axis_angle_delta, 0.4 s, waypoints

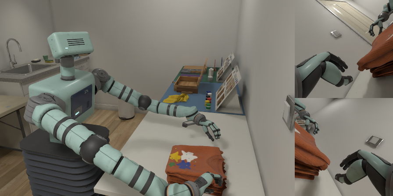R 745 -207 106, 50 50 -71, 50 50 71, 22, tips 13 22 104, 18 57 105, 3 57 106. L 742 137 106, 51 -50 -71, -51 49 -71, 22, tips 13 -22 104, 18 -57 105, 3 -56 105. Base. Camera 709 -875 690, -27 89 -35, 96 28 -3

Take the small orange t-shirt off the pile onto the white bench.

right position: -0.1 0.0 0.2; gripper: 2.2; thumb: 0.0 0.0 0.0; index: 0.0 0.1 0.0
left position: -0.1 0.0 0.2; gripper: 2.2; thumb: 0.0 0.1 0.0; index: 0.0 -0.1 0.0; middle: 0.0 0.0 0.0
base: 0.0 0.0 0.0
